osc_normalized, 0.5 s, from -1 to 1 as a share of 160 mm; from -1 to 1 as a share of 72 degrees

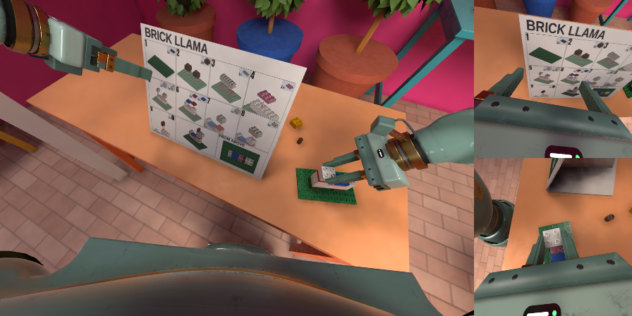R 378 -210 92, 0 57 -82, 100 -1 -1, 31. L 519 273 251, 61 -35 -71, -50 -86 0, 110. Base. Camera 205 6 453, 47 4 -88, 9 -100 0

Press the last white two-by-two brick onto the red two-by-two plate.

[-0.001, 0.001, -0.032, 0.000, 0.000, 0.000, 1.00, 0.000, 0.000, 0.000, 0.000, 0.000, 0.000, -1.00, 0.000, 0.000, 0.000]
